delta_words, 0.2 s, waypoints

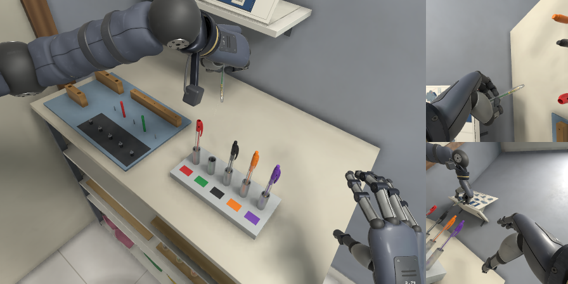R 258 372 216, -6 43 90, -3 -90 43, 96, tips 15 -12 123, 21 106 124, 4 106 125, -13 107 122, -28 104 102. L 46 296 501, -10 74 67, -99 2 -16, 0, tips 17 -36 106, 19 -53 108, 7 -44 64, -10 -42 58, -22 -41 52. Base. Camera 553, 6 72 69, 100 -8 0

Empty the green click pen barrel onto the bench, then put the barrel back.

R right 0t500500500i500500500m500500500r500500500l500500500 L down 10 away 16 tipnear 5 ccw 7 tipright 3t501496498i501504498m500500500r500501501l501500501 B500500500
